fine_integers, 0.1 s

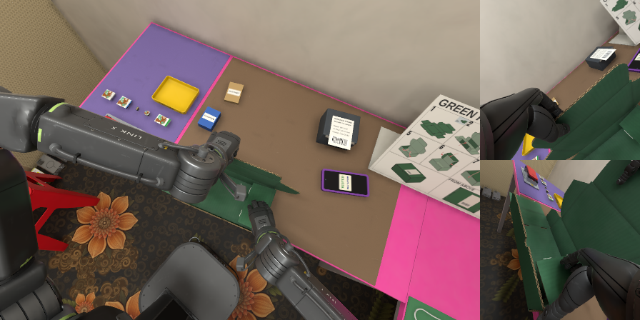R 452 -7 884, 0 -6 -100, 60 80 -4, 81, tips 12 -11 103, 18 89 104, 3 88 105, -10 90 102, -24 88 86. L 517 143 1053, 3 1 -100, -96 -29 -3, 0, tips 13 -31 104, 19 -41 105, 4 -42 104, -11 -42 102, -23 -41 92. Base. Camera 390 22 1556, 26 18 -95, 64 -77 2
45157,-729,88374,9839,29593,-847,8060,1230,-1076,10309,1802,8925,10419,345,8801,10522,-1023,8992,10235,-2355,8807,8561,51699,14315,105318,-25018,18611,-301,0,1310,-3074,10431,1887,-4139,10519,370,-4197,10421,-1071,-4167,10206,-2256,-4122,9151,0,0,0

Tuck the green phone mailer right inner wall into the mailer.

45913,-1415,88014,6995,29948,-207,8048,1252,-1049,10296,1798,8929,10439,378,8802,10541,-1020,9001,10233,-2353,8749,8600,51759,14271,105157,-25038,18595,-285,0,1527,-4679,9825,1738,-3431,10222,385,-3896,10290,-994,-3958,10122,-2276,-4116,9206,2,0,1
